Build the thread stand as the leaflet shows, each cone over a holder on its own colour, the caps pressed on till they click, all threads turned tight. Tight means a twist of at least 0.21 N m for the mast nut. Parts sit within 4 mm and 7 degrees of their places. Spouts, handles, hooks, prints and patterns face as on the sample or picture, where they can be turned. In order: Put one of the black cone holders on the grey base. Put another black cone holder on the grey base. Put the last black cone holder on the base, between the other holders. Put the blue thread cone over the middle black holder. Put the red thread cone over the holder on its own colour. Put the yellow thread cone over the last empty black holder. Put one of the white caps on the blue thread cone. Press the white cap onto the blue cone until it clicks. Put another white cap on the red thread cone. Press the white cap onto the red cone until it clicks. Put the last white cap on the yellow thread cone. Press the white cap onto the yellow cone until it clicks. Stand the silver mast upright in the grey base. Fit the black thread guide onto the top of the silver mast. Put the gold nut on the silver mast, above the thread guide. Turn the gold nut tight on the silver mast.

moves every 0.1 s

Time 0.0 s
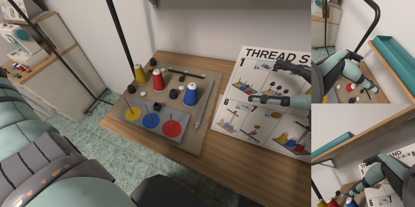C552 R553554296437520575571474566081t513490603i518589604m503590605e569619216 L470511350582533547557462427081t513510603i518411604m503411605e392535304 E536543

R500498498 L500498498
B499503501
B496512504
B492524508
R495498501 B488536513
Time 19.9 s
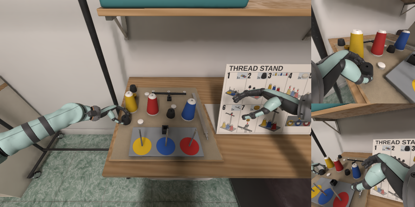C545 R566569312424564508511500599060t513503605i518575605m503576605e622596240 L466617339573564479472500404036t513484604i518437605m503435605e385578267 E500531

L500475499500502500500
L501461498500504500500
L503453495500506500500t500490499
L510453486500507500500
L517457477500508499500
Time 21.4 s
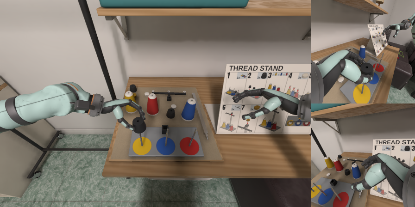C545 R566569312424564508511500599060t513503605i518575605m503576605e621596240 L488581307563564457444500417034t513484604i518438605m503437605e383557270 E500531

hold
hold
hold
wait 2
L500502499503500504500
L500505498505500507500
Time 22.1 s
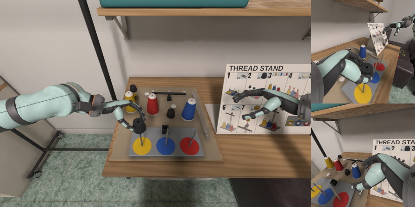C545 R566569312424564508511500599060t513503605i518575605m503576605e622596240 L488582308561568459444500417034t513484604i518438605m503437605e383557270 E500531

L500505498504500505500
L500508499
L499515499
L499522499
L500527499
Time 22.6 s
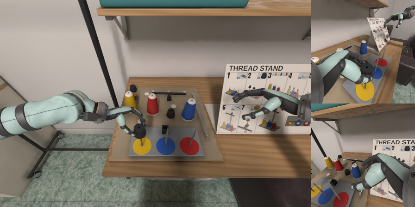C545 R566569312424564508511500599060t513503605i518575605m503576605e621596241 L487590307559570460444500417034t513484604i518438605m503437605e383559270 E500531

L500530499
L500531499
L500531499
L499529499
L499525498
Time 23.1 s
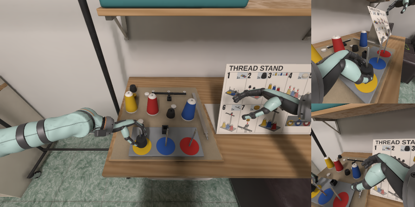C545 R566569312424564508511500599060t513503605i518575605m503576605e621596241 L487609307559570460444500417034t513484604i518438605m503437605e384570269 E500531

L500517499
L500511499
L500505499
hold
hold
Lt500492499i500504500m500503500
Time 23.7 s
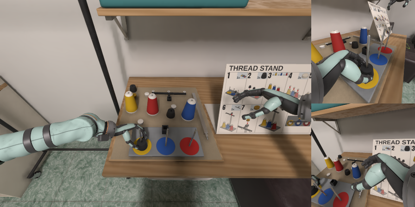C545 R566569312424564508511500599060t513503605i518575605m503576605e621596241 L487613307559570460444500417034t513484604i518438605m503437605e385573269 E500531

Lt500497500i500501500m500501500
Lt500501500i500499500m500499500
L499497499t500501500
L499486499500499500500t500502500i500498500m500498500
L500473499501498501500t500502500i500498500m500497500
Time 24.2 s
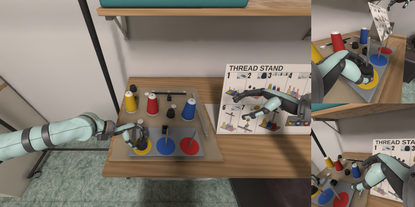C545 R566569312424564508511500599060t513503605i518575605m503576605e621596240 L487611307559570461445500417038t512486605i518437605m503435605e385572269 E500531

L500459498501495502500t500506500i500494500m500494500
L500449498502492503500t500509500i500491500m500492500
L502445500502491503500
L505448504501490503500
L514462516501490503500
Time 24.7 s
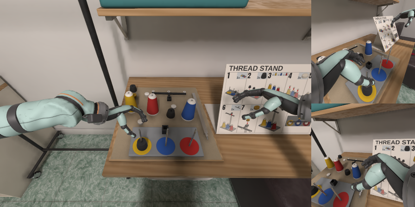C545 R566569312424564508511500599060t513503605i518575605m503576605e621596241 L488588308560574470455500411054t512494605i518428605m503427605e383555271 E500531

L524480529501491503500
L529501535502491503500
L530518536502490503500
L530526535501489503500
L529528535501490503500
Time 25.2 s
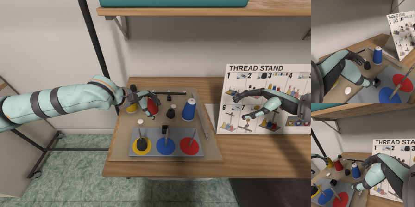C545 R566569312424564508511500599060t513503605i518575605m503576605e621596240 L502586325560578483472500404056t512495605i518427605m503426605e401558286 E500531

L528529534502490504500
L527529533502490504500
L525528531501490503500
L523528527501491503500
L517525519501493503500
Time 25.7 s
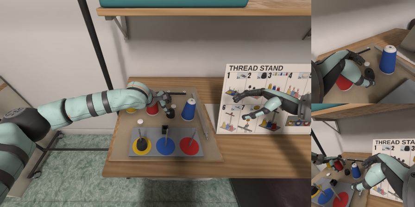C545 R566569312424564508511500599060t513503605i518575605m503576605e621596240 L518603346556583495491500400056t512495605i518427605m503426605e422568295 E500531

L510521511501495502500e521510503
L504513505501497501500
hold
hold
hold
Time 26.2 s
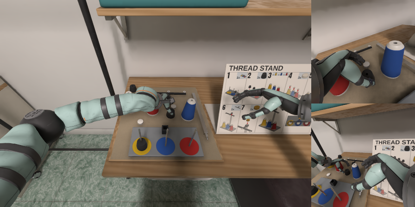C545 R566569312424564508511500599060t513503605i518575605m503576605e621596240 L521609349554584498496500400056t512495605i518427605m503426605e427570296 E500531

hold
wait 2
L499507498t500496500i500505500m500505500
L499515498
L499517499t500496500
L499515499t500499500m500501500
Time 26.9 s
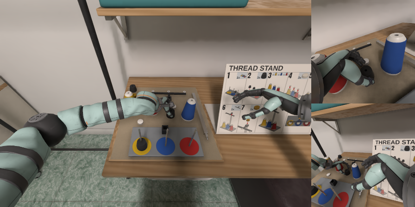C545 R566569312424564508511500599060t513503605i518575605m503576605e621596240 L520614349554584498496500400049t512492605i518431605m503431605e428574295 E500531

R499498499 L499509499t500495500i500504500m500502500
L499501499t500501500i500501500m500501500
Lt500496500i500502500m500502500
Lt500499500i500498500m501500500
Lt500498500i500503500m500503500
Lt500496500i500505500m500505500
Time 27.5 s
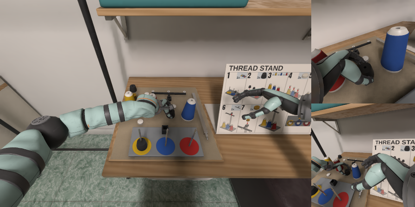C545 R566569312424564508511500599060t513503605i518575605m503576605e621596240 L520617349554584498496500400043t513489605i518434605m504433605e428575294 E500531

L499498499500499500500m500505500
Lt500495500m500504500
L499498498500500500500t500498500m500501500
Lt500494499i500503499m500502499
L499497499t501490498i500506499m500503499
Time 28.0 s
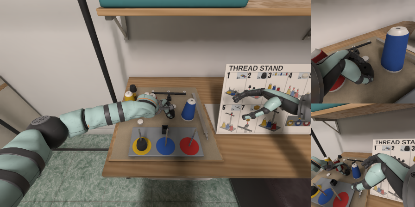C545 R566569312424564508511500599060t513503605i518575605m503576605e621596240 L520617349554584498497500400036t513486605i518438605m503436605e428575294 E500531

L499486499t501489498m500504499
L499474498t501489498i499507499m500506499
L502463491500499500500i499508499e498480505
L506457481500498500500e499477506
L509458470500498500500i500507499e501479505
